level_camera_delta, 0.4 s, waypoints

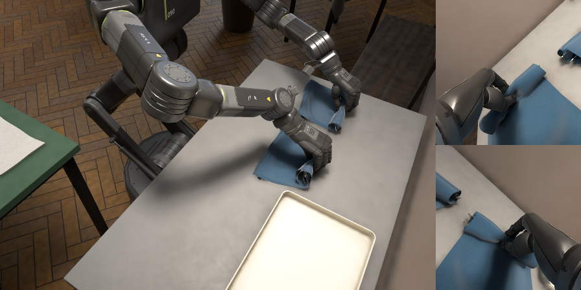R 288 746 592, 19 98 -9, 89 -21 -42, 1, tips 16 35 125, 22 51 126, 5 51 125, -12 48 121, -27 49 109. L 417 745 802, 16 98 -13, -76 20 62, 0, tips 20 -37 124, 20 -53 126, 6 -49 126, -12 -45 120, -27 -49 110. Base. Camera 767, 1 75 66, 100 -1 0

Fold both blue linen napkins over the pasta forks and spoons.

R500501500500500500499t503535483i497479490m500491495r501496498l500500500 L500500500t500467484i499522490m499511494r500501499l500500500 B500500500
